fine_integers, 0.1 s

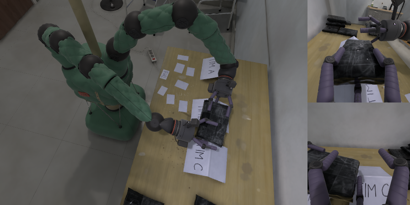R 344 693 146, -1 99 -13, 82 8 57, 102. L 218 697 126, 97 -9 -22, 6 -82 57, 78. Camera 587 512 825, -45 -12 -89, -25 97 0
34372,69253,14603,-9137,-17686,-15454,10194,21838,69738,12650,20883,5713,16160,7793

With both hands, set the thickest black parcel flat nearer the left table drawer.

31410,71618,14281,-9298,-17487,-15422,10197,19336,75005,11327,19520,7583,15106,6822
